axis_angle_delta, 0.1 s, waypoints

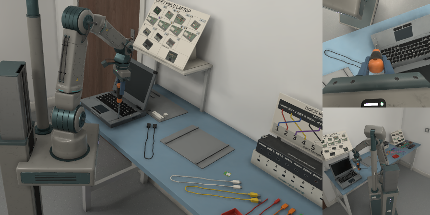R 264 329 202, -4 -2 -100, -38 92 0, 31. Base. Camera 261 -1289 1013, 11 87 -48, 99 -9 8

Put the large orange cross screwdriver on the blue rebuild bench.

position: -0.1 0.0 0.0; rotation: 0.31 -0.95 -0.02 0.2; gripper: 2.2
base: 0.0 0.0 0.0
